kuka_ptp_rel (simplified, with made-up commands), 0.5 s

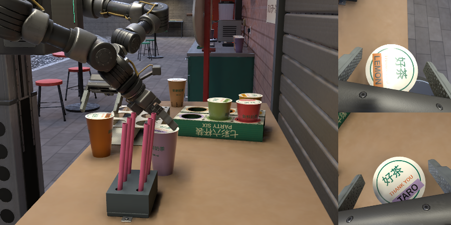R joints 79 65 -106 109 -23 -14 -94, 566 -326 160, 55 40 -73, 58 -81 0, 110. L joints 82 -8 -112 104 -27 -21 -87, 330 -219 160, -5 -68 -73, -100 7 0, 106. Torso joints 783. Base. Camera 790 -1459 469, -18 95 -24, 98 18 0

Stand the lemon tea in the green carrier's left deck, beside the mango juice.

L: PTP_REL {A1 -1.56, A2 -0.14, A3 -1.00, A4 -1.22, A5 1.06, A6 -0.24, A7 -1.69}
L: GRIP(110.0)
